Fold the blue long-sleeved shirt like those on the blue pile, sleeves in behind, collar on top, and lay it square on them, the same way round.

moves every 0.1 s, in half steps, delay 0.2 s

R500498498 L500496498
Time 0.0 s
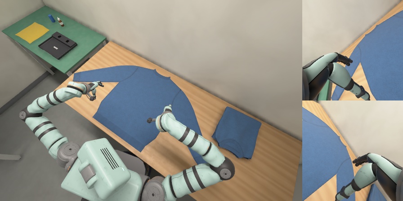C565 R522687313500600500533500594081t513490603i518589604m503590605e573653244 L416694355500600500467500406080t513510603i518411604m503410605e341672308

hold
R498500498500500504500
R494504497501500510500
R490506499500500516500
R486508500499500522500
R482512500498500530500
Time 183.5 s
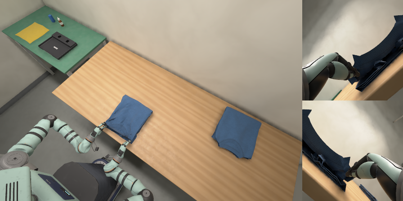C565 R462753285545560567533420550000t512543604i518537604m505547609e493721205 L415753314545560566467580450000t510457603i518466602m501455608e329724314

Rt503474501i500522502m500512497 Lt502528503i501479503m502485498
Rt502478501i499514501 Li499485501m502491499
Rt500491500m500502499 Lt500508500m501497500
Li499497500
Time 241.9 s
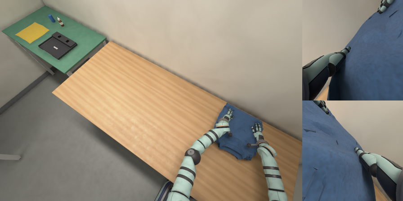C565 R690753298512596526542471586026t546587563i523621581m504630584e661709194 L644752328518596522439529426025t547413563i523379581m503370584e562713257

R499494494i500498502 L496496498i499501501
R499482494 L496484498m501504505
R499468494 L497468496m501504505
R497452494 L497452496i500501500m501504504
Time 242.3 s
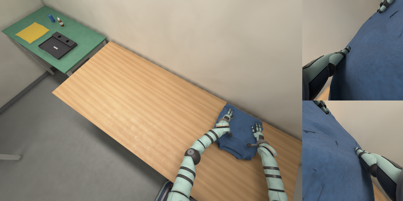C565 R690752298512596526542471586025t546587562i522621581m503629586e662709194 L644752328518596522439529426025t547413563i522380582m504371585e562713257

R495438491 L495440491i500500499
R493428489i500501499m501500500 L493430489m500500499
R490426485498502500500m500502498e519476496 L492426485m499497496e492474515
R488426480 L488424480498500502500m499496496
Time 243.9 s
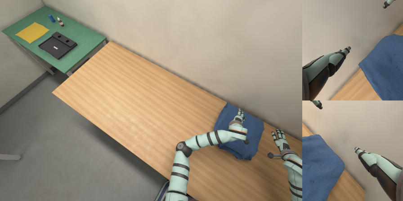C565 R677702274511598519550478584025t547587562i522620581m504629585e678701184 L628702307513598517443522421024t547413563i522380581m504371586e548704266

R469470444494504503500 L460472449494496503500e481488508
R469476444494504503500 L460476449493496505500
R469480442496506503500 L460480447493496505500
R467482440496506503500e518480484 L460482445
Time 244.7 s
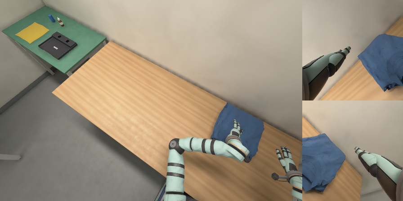C565 R664693251509599513556484581025t547587562i522620581m504629585e685695178 L611693286508599513447516417024t547413563i522380581m504371586e537698270

R472492450495504505500e515456476 L467492454494496503500
R477494461e508470483 L474494463
R485496474498502504500e503482490 L483498476496500502500
Re500494498 L493498489
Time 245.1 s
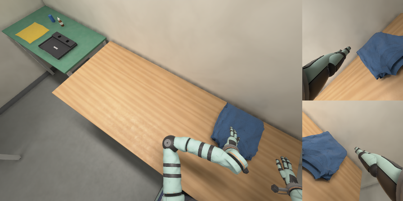C565 R657691237507599510559488580025t547587562i522620581m504629585e691681170 L603691273506599511449512415024t547413563i522380581m504371586e527687272

R498498498
R498498498498500500500
L498496498
hold
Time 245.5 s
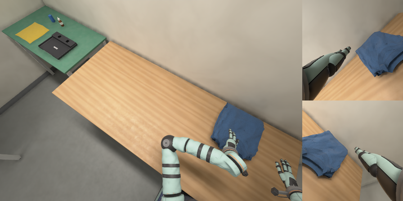C565 R655691235506599509560489580025t547587562i522620581m504629585e692679169 L601691271506599509449511415024t547413563i522380581m504371586e526684272

Lt502501500i500501501
Lt514514508i499507508m500505504
R500498500 Lt519538524i497517516m500515512
Lt503562536i497524519m500528517
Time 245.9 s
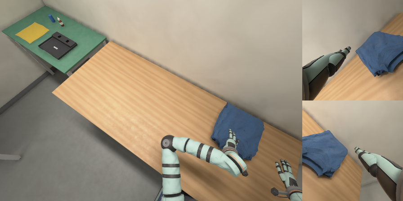C565 R655691235507599508559489580025t547587562i522620581m504629585e692678169 L601691271506599509449511415024t547413563i522380581m504371586e525684271

Lt469577535i497523515m500528514
Lt453562522i498517509m500525508
Lt458542506
Lt475521498
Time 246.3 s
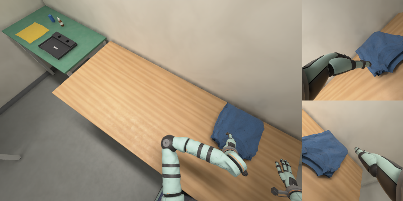C565 R656691235506599508559490580025t547587562i522620581m504629585e692678169 L601691271505599509449510415056t556468598i519402600m504396602e525684271

Lt490510497
Rt502499501i500499501 Lt496504498
Rt515486509i499493508m500496505 Lt499502499
Rt519463524i497483515m500484513
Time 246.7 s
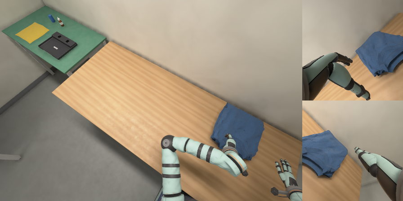C565 R655691235507599508559489580025t547587562i522620581m504629585e692678169 L601691271506599509449511415080t514509604i518411604m504410605e525684271

Rt503438537i496476519m500474517
Rt468423535i496477515m500471514
Rt453437522i498483509m500475508
Rt459462507
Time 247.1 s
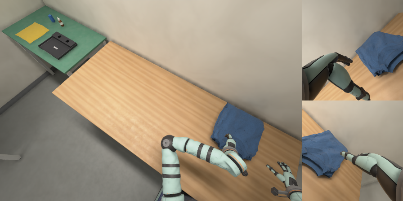C565 R655691235507599508559490580041t564557583i520606595m504614597e692678169 L601691271506599509449510415080t513511603i518411604m504410605e525684271

Rt478479498
Rt489490497
hold
hold
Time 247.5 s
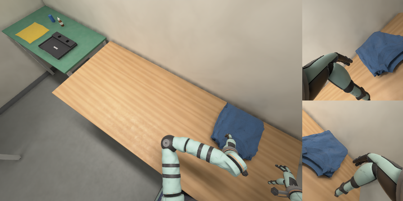C565 R655691235507599508559490580081t516493605i518589604m504590605e692678169 L601691271506599509449510415080t513511603i518411604m504410605e525684271

hold
hold
hold
hold
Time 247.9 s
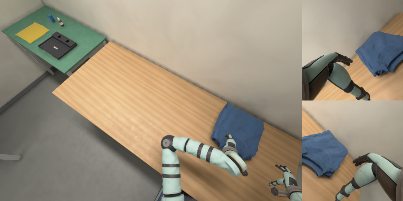C565 R655691235507599508559490580081t513490603i518589604m504590605e692678169 L601691271506599509449510415080t513511603i518411604m504410605e525684271

hold
hold
hold
hold
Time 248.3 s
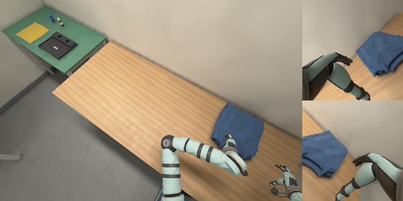C565 R655691235507599508559490580081t513490603i518589604m504590605e692678169 L601691271506599509449510415080t513511603i518411604m504410605e525684271

done
